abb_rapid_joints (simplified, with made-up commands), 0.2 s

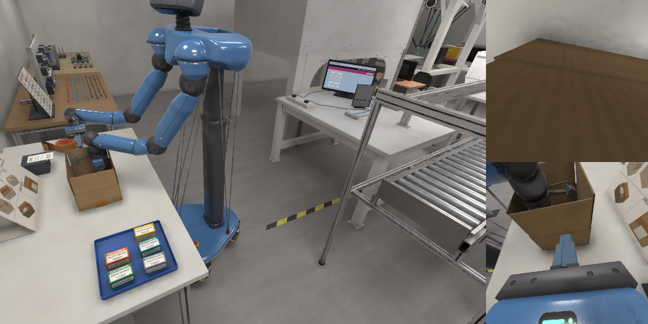R joints 21 28 70 63 -113 87, 565 -205 164, -1 88 -47, 100 1 -1, 0. L joints -34 25 73 0 -98 -145, 501 -66 37, 0 0 -100, -1 100 0, 58. Torso joints 682. Base. Camera 474 1246 870, -46 -71 -53, -86 51 6
T_ROB_R: MoveAbsJ [20.9,27.9,70.2,62.6,-112.9,87.2], v10, fine, tool0;
T_ROB_R: g_MoveTo 0.0;
T_ROB_L: MoveAbsJ [-33.8,25.1,72.9,-0.1,-98.1,-145.3], v10, fine, tool0;
T_ROB_L: g_MoveTo 57.8;
Set_torso [681.9];
Set_base [0.0,0.0,0.0];

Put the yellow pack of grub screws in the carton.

T_ROB_R: MoveAbsJ [20.9,27.8,70.3,62.6,-112.9,87.2], v10, fine, tool0;
T_ROB_L: MoveAbsJ [-33.0,25.8,82.6,-0.1,-107.8,-146.2], v300, fine, tool0;
